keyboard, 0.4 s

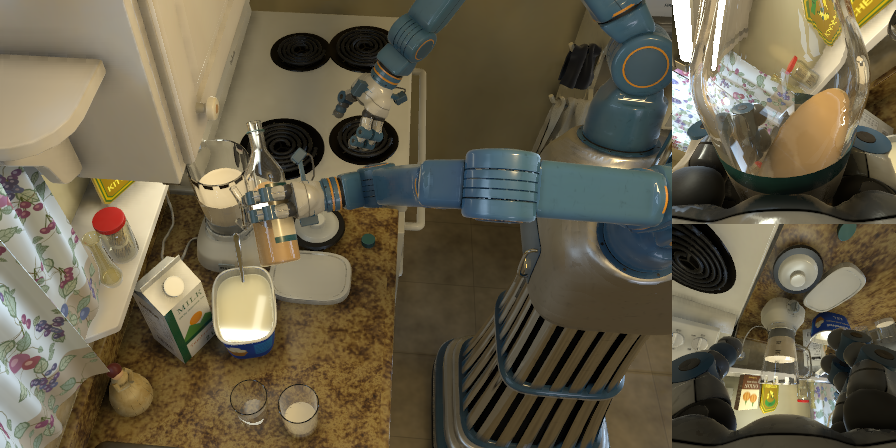R 23 920 968, -53 82 -23, 40 0 -92, 79, tips 0 -52 116, 15 50 117, -15 50 117. L -144 843 683, -97 1 -23, -13 82 56, 38, tips 0 35 115, 15 -25 117, -15 -25 117. Camera 1190, -1 79 61, 100 1 0

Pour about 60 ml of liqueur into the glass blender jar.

L> a44 w3 k9 q4 l3 x15
